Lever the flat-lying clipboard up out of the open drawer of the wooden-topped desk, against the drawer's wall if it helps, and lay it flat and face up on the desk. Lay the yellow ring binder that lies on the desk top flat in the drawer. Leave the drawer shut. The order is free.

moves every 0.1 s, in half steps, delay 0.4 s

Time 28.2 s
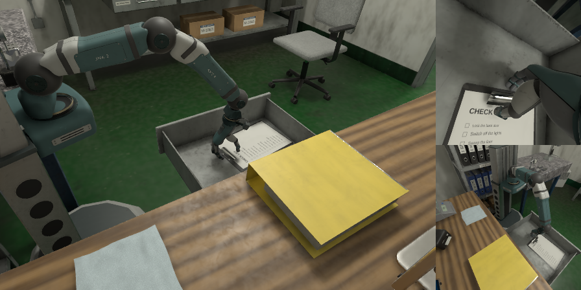C541 R514700471539592504410539482054t515512625i521582625m504582625e459579458

R504504515m499495500
R506504508m498493500
Rm497491500
Rm497490500
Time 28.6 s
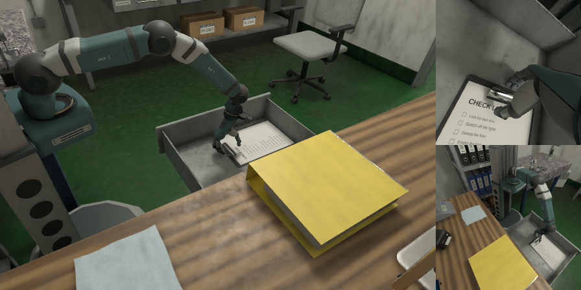C541 R515700479538592505410538478056t515512625i521582625m505585625e458583462

R507504502m497489500
R506498501502502493500m497488500
R504490502504502489500m497487500
R504476502508502481500m496486499
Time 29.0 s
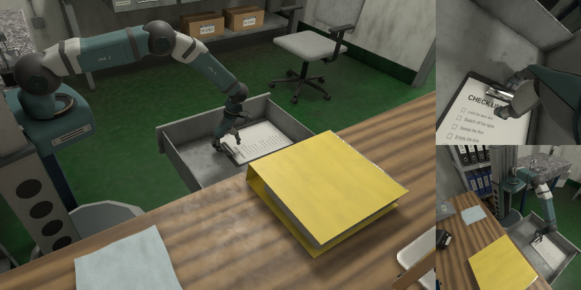C541 R515700480538592506411538476057t515512625i521582625m506588625e458583463

R503464500509502475500m497484498
R504450499511502471500m497481497
R507442502512502470500m498480497
R508436504512502470500m498478496
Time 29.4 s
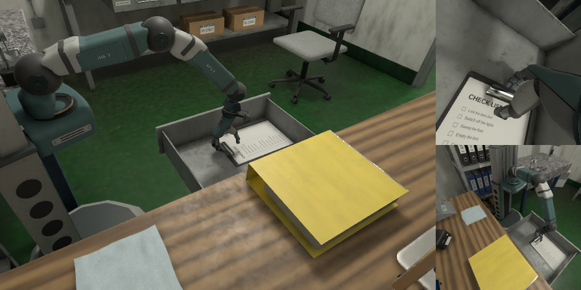C541 R514699481541591507412542476058t515512625i521582625m505589627e457580463

R511436507514502469500m498477495
R516438510513502467500m498477495
R520438515513502467500m498478496
R524438517514502469500m498480497
